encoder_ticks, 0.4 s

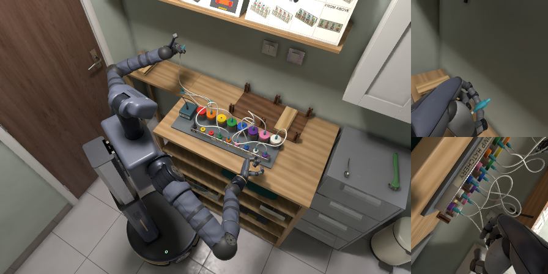R joints 33 81 -69 125 -62 -39 44, 530 -315 1019, 94 -34 -4, 34 94 6, 11, tips 17 29 107, 18 65 108, 6 44 74, -10 41 66, -22 40 59. L joints 63 77 -46 110 34 -85 131, 585 506 1181, 79 -3 -62, -4 -100 1, 2, tips 18 -34 106, 19 -58 107, 7 -45 63, -10 -42 56, -22 -41 51. Torso joints 722. Base. Camera -60 -730 2204, 31 49 -81, 83 -56 -3
2419,2969,1266,3474,1343,1608,2543,11,17,29,107,18,65,108,6,44,74,-10,41,66,-22,40,59,2759,2921,1524,3301,2433,1085,3536,2,18,-34,106,19,-58,107,7,-45,63,-10,-42,56,-22,-41,51,722,0,0,2048

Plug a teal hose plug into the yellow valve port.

2419,2969,1266,3475,1344,1608,2542,11,17,29,107,17,65,108,6,44,74,-10,41,66,-21,40,59,2837,2908,1522,3302,2443,1043,3514,0,19,-41,102,20,-51,104,7,-44,64,-10,-42,56,-21,-41,51,722,0,0,2048
